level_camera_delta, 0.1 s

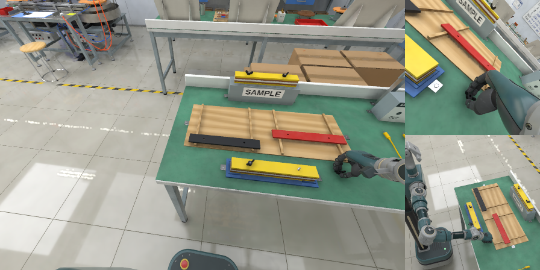R 515 562 280, 0 100 0, -1 0 100, 14, tips 15 33 124, 24 62 126, 6 63 125, -10 40 66, -21 39 60. Base. Camera 572, 0 78 63, 100 0 0

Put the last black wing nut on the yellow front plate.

R500500500500500500491t500503500i500494500m500495500r500500500l500500500 B500500500
